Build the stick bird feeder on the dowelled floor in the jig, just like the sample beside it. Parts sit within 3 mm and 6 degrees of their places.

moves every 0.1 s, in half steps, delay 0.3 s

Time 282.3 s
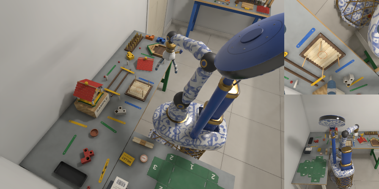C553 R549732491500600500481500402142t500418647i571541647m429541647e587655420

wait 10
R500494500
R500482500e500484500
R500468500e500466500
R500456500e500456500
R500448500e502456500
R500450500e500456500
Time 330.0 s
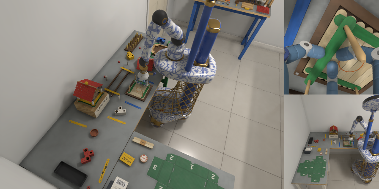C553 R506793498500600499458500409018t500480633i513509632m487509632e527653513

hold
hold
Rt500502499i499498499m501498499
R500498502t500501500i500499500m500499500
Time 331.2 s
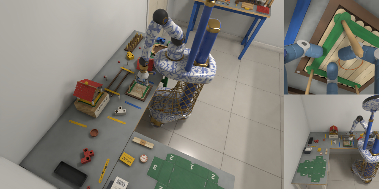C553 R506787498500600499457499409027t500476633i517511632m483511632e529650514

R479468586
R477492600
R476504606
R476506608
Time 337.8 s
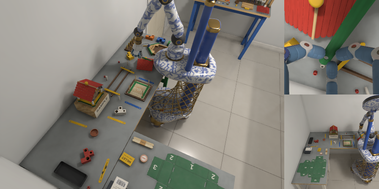C553 R494768552500600501457500410018t500481633i513508632m487508631e537636549

R492496392
R496496392
R498496390
R502496390e501512448
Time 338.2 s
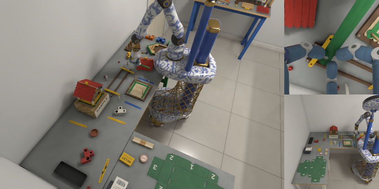C553 R491768532500600501457500410018t500481633i513508632m487508631e536637542

R506496392
R508496392
R510496392
R510496392
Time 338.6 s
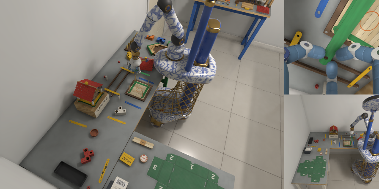C553 R490767508500600501457500410018t500481633i513508632m487508631e535639532

R512498392
R510500394
R511504400
R507518424
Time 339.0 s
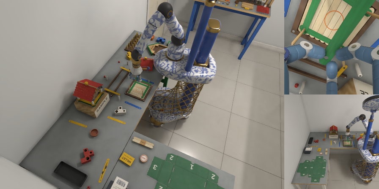C553 R492766485500600501457500410018t500481633i513508632m487508631e536643521

R505528454
R502520480
R500508494
hold
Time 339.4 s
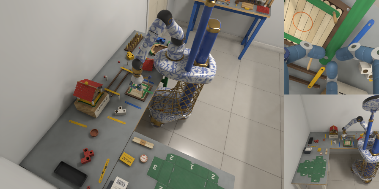C553 R494769466500600501457500409018t500481633i513508632m487508631e535649510

hold
R482500516
R466502528
R460504535
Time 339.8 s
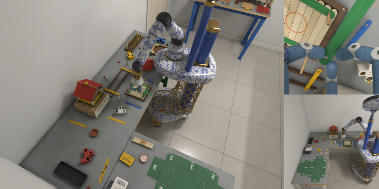C553 R494771465499600500458500409018t500481633i513508632m487508631e534651508

R464504531
R466502528
R468502526
R472504524
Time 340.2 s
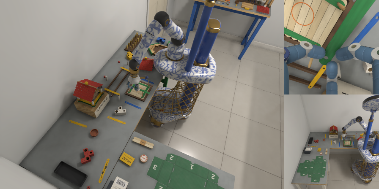C553 R487771470500600500458500409018t500481633i513508632m487508631e531652510

R476504520
R480502516
R486504512
R492506506e496506496
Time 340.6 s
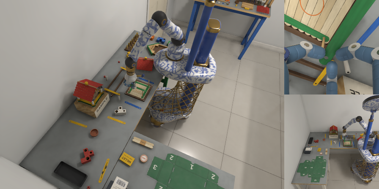C553 R481772476500600500458500409018t500481633i513508632m487508631e527653513

R498510502e498506492
R500512500e496506494
R502516500e494508494
R500526500e490514492
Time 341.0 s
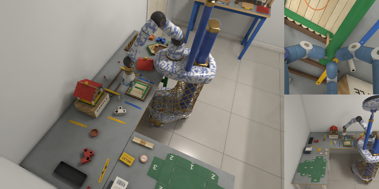C553 R478773478500600500458500409018t500481633i513508632m487508631e525653514

R500538500e486520488
R500548500e482528484
R500554500e480532484
R502556500e480534484
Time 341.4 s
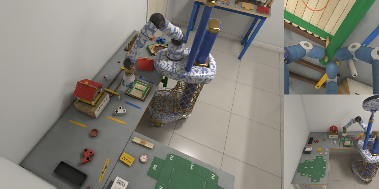C553 R479778478500600500458500409018t500481633i513508632m487508631e524655512

R502552500e480532484
R500542500e484526488
R500530500e488520492
R500516500e494512496
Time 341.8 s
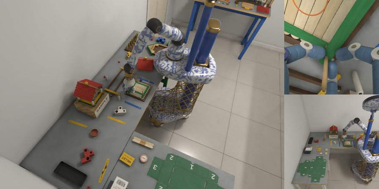C553 R479790478500600500458500409018t500481633i513508632m487508631e520662509

Re498504498
hold
hold
hold
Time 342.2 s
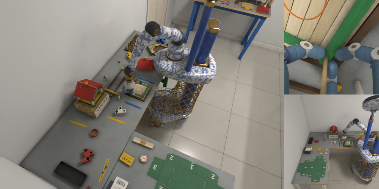C553 R479795478500600500458500409018t500481633i513508632m487508631e517666507

R500496500t500502499i500499500m500499500
Rt500499500i503501501m497501501
R500492500t500497500i506503501m494503501
R500472500i506503501m494503501
R500448500
R502424502500500498500
